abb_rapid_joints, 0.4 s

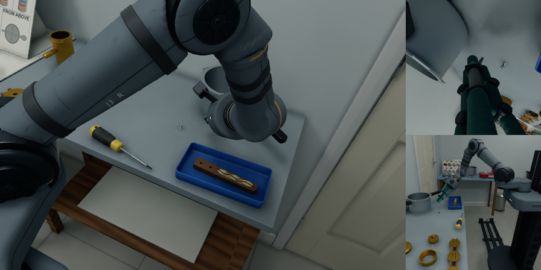R joints -19 61 48 107 62 59 -73, 656 -60 75, 60 47 -65, -51 -40 -76, 11. Torso joints 720. Base. Camera 66 -242 592, 68 23 -69, 41 -91 10
MoveAbsJ [-18.6,61.3,48.2,106.9,62.2,58.7,-73.1], vmax, fine, tool0;
g_MoveTo 11.0;
Set_torso [720.2];
Set_base [0.0,0.0,0.0];

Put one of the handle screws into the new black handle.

MoveAbsJ [-4.9,52.9,46.2,96.4,46.5,67.3,-62.1], vmax, fine, tool0;
g_MoveTo 7.1;
